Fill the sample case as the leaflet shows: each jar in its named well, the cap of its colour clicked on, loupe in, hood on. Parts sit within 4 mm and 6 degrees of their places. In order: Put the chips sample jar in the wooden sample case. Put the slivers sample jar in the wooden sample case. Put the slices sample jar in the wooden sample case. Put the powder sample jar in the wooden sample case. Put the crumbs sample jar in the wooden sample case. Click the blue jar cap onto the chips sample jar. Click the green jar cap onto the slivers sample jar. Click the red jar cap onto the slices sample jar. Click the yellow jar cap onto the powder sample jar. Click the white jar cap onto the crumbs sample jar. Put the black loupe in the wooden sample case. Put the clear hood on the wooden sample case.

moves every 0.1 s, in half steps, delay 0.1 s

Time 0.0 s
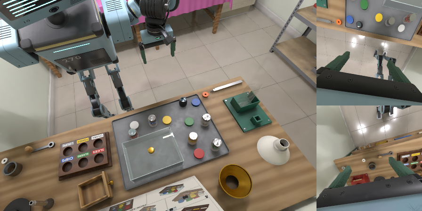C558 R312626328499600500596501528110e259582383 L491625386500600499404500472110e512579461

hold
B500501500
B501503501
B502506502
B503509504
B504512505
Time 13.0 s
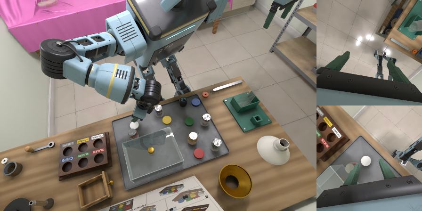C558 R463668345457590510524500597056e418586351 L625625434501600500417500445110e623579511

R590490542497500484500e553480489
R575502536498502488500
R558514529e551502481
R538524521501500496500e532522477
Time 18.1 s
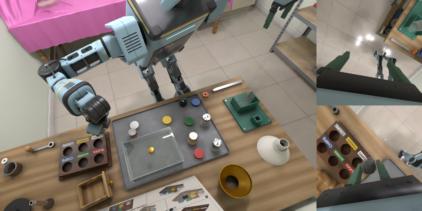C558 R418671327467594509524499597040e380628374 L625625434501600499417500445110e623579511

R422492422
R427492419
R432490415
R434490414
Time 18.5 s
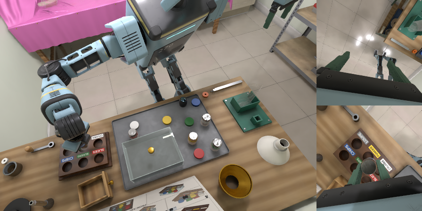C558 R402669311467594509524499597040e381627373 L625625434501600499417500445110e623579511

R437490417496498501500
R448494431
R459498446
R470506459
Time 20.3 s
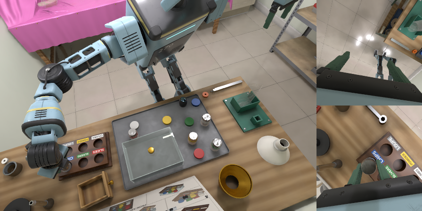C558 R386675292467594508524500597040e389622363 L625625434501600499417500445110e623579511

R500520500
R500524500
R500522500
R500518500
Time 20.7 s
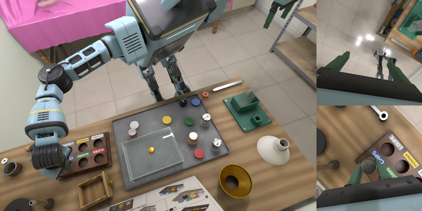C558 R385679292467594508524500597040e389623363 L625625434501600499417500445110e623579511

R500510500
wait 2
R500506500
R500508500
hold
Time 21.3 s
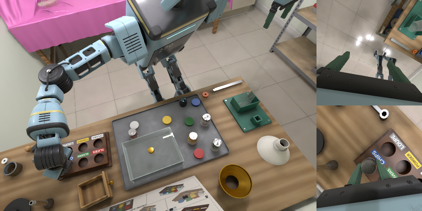C558 R385681292467594508523500597040e389623363 L626625434501600499417500445110e623579511

hold
hold
R499502498500500500500
hold
hold
hold
R500500500500500500500
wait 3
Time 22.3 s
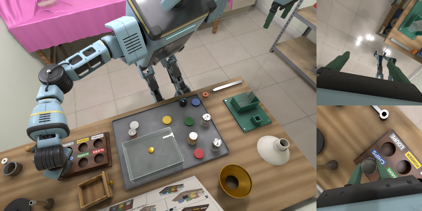C558 R386681292466594508523500597040e389623362 L625625434501600499417500445110e623579511

R500500500500500500515
hold
hold
hold
hold
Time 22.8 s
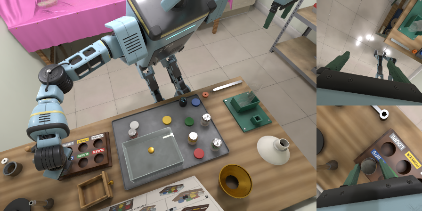C558 R386681292466594508523500597055e389623362 L625625434501600499417500445110e623579511

hold
R502488499
R509474501497500499500
R527456504
R546446506500502500500
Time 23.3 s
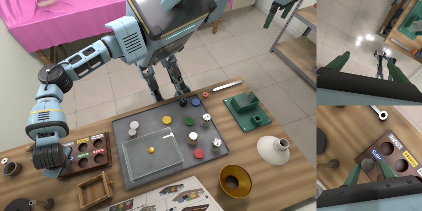C558 R387677292467594507524501597055e389623363 L625625434501600499417500445110e623579511

R561452507501512502500
R571464510503528503500
R578472514503552503500
R588476518504570505500
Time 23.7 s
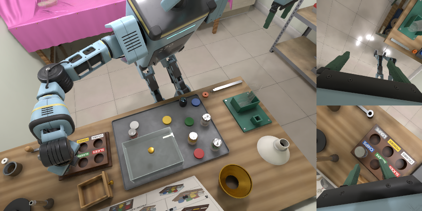C558 R401668294467593513538501593055e391620360 L625625434501600499417500445110e623579511

R603478519506572504500
R616476519505564503500
R620476520505560503500e553470464
R623478521505560503500e558456466
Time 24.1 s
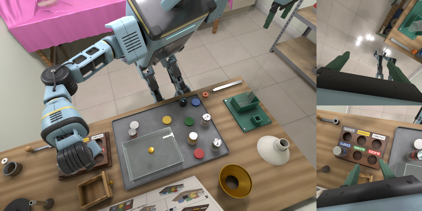C558 R423662298475592530577501563055e402614351 L626625434501600500417500445110e623579511

R624482520507562502500e563442473
R624482518506562500500e561450476
R625484516506562500500
R625490516506562500500
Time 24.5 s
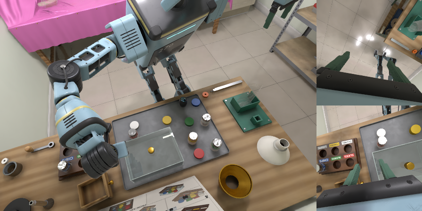C558 R450658302489590542597501523055e415604345 L626625434501600499417500445110e623579511

R627494515506562498500
R627496515506562498500
R627498515506562498500e532502488
R628500513505562496500
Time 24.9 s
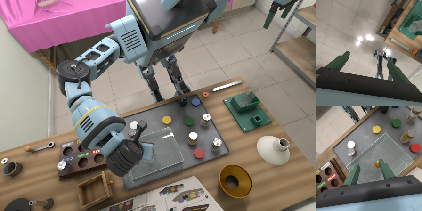C558 R477657306509588547598502478055e425601342 L625625434501600500417500445110e623579511

R628504513504562494500
R628506511504560494500
R627512509504560494500
R626514507503562495500e525508492
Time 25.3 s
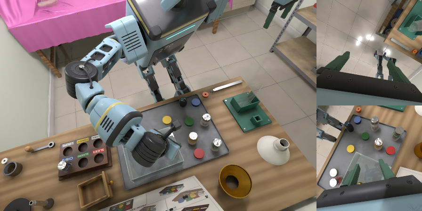C558 R504658309531586541579501438055e432600340 L625625434501600499417500445110e623579511

R625516508503562495500e526516489
R622516506502562493500e529514491
R606514503502568493500e522498497
R589512500502568493500
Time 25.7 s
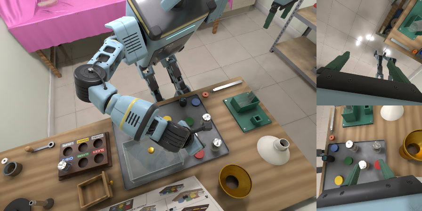C558 R530661311548584524543501410055e439602338 L625625434501600500417500445110e623579511

R570510500499552492500
R558516502498532494500
R551524502
R545534502e537526490
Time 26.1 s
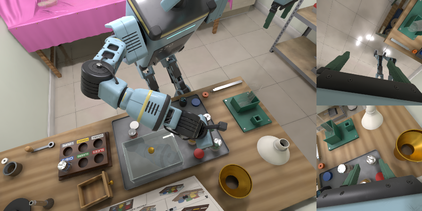C558 R545664311556582507511501401055e445598338 L625625434501600499417500445110e623579511

R532536502e524532490
R515532501
R506520500
R503514501
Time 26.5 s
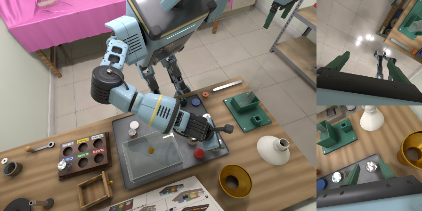C558 R550672312556582507511500401055e451603336 L625625434501600499417500445110e623579511

R502506499
hold
hold
hold
R495514497500502500500
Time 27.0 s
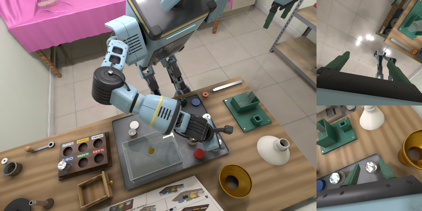C558 R551673312556582507511500401055e452604336 L625625434501600499417500445110e623579511

R492528496
R495536497
R499536498
R500532500
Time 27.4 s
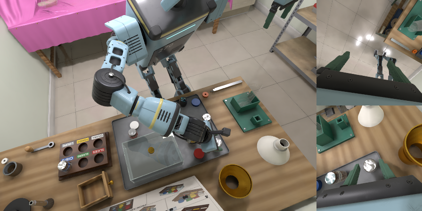C558 R550678311557582506511500401055e452606336 L625625434501600499417500445110e623579511

R500528500
R500514500
R500506500
hold
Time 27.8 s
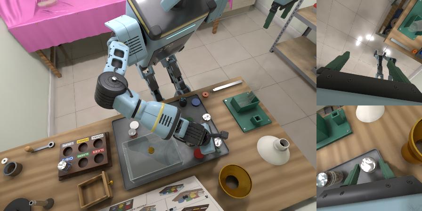C558 R550683311557582506511500401055e453609335 L625625434501600499417500445110e623579511

R500500500499500498472
hold
hold
hold
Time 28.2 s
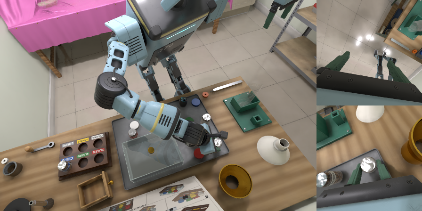C558 R550683311557582506511500401041e452610335 L625625434501600499417500445110e623579511

hold
hold
R499484498
R496464499
R480444498
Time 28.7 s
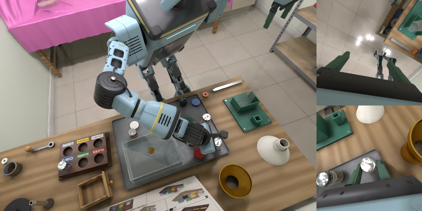C558 R550681311557582506511500401040e452609335 L626625434501600500417500445110e623579511

R466434499
R450434495
R435442494
R422454492501504502500
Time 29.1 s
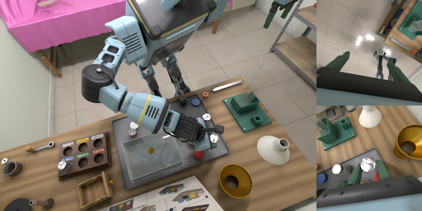C558 R541668310557582506510500401040e444602337 L626625434501600499417500445110e623579511

R411462491501508502500
R404468489500510500500
R397474487500510500500
R393478489501510502500e406520535
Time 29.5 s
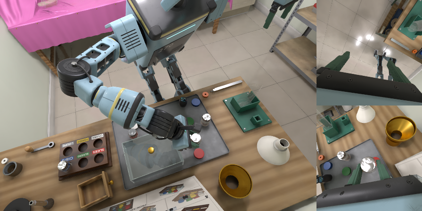C558 R522660308558582502504499400040e426599342 L626625434500600499417500445110e623579511

R393482489501508502500e411528538
R393484489500508500500
R393488489500506500500
R391490489501506502500
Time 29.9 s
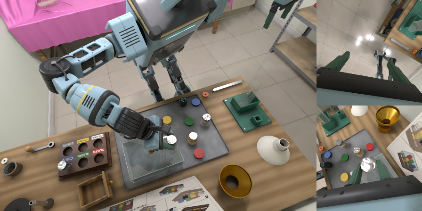C558 R499656306558582498498500400040e406604350 L625625434500600499417500445110e623579511

R391494487501508502500
R391496487500508500500
R391500487500508500500
R390504486501508502500
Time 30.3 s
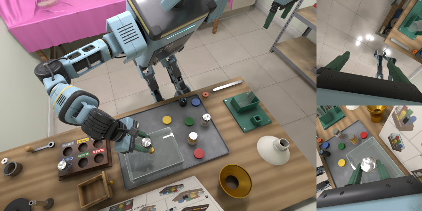C558 R475655304558581496492500400040e392615360 L625625434500600499417500445110e623579511

R390506486501508502500
R391508487501506502500
R389512488499506503500
R391514487499508503500e481540533
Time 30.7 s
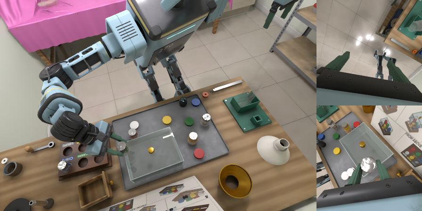C558 R452656301557582493487500401040e384628369 L625625434501600499417500445110e623579511

R391518487501508502500
R391520487501508502500
R393518487500508500500
R401520488499510503500
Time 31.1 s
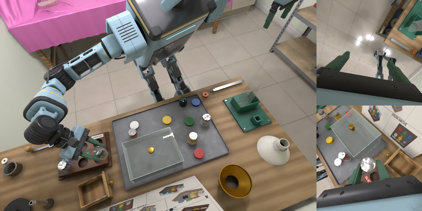C558 R429660298557582490482500402040e381636376 L625625434501600499417500445110e623579511

R412520489499510503500
R428520492501508502500
R443520493
R454526494
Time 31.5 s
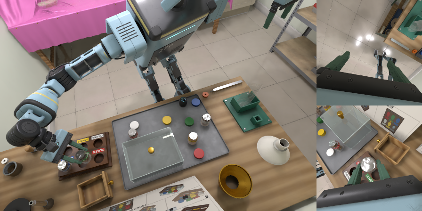C558 R412664297556582486476500403040e380640379 L625625434501600499417500445110e623579511

R461532496
R473534496
R485532499
R494522500
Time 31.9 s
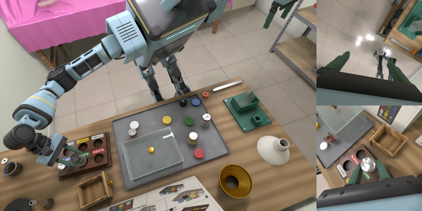C558 R405671296556582487476501403040e380641379 L625625434501600499417500445110e623579511

R497512499
R500506500
hold
R500500500
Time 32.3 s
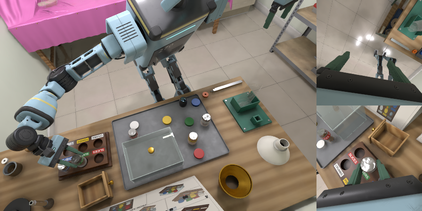C558 R404674296555582486476500403040e380641379 L625625434501600499417500445110e623579511

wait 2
R498504501
R498510501
R498514501
R500516500
